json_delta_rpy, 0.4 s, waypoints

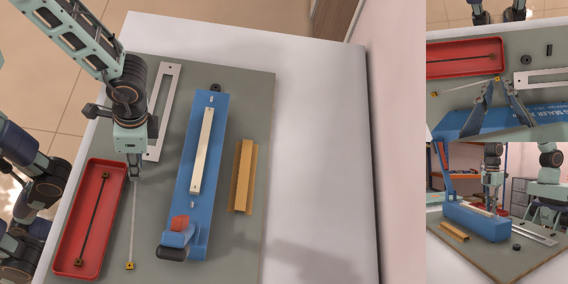R 457 -44 67, 0 0 -100, -17 99 0, 24. Base. Camera 635 -595 988, -2 58 -82, 99 14 7

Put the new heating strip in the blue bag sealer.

{"arm": {"position": {"x": 0.2, "y": 1.9, "z": -26.5}}, "base": {"forward": -0.2, "left": 0.0, "turn_left": 0.0}}
